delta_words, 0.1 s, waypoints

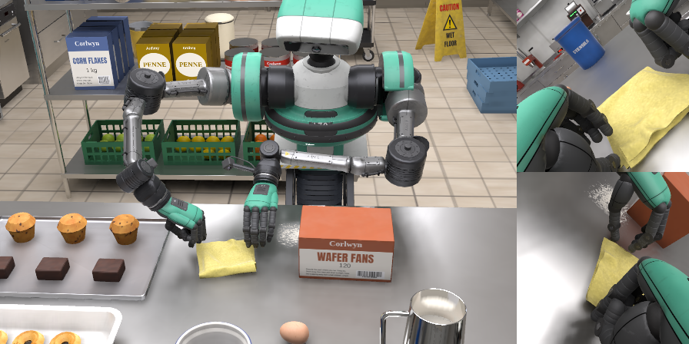R -191 849 1205, -1 100 1, 100 1 1, 0, tips 21 44 80, 18 48 125, 6 44 74, -10 40 66, -23 38 60. L -44 848 1209, -8 92 -39, 17 40 90, 21, tips 15 -29 125, 21 -64 126, 4 -65 126, -13 -64 122, -27 -67 109. Camera 872, -2 48 88, 100 4 0

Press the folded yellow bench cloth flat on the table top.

R down 5 cw 1 open 1t500500500i500500499m500500500r500500500l500500500 L down 1 tipaway 0t500500500i500500500m500500500l499500500
